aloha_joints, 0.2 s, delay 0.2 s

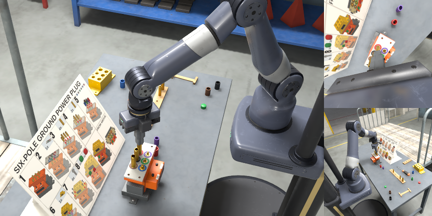R joints -39 39 79 0 62 84, 440 306 994, 0 1 -100, -71 -71 -1, 0. Torso joints 542. Base. Camera 187 1100 1893, 17 -72 -68, -96 -27 4
[-0.675, 0.677, 1.378, 0.003, 1.082, 1.462, 0.00, 0.542, 0.000, 0.000, 0.000]

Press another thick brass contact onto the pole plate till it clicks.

[-0.674, 0.659, 1.374, 0.003, 1.111, 1.461, 0.00, 0.541, 0.000, 0.000, 0.000]
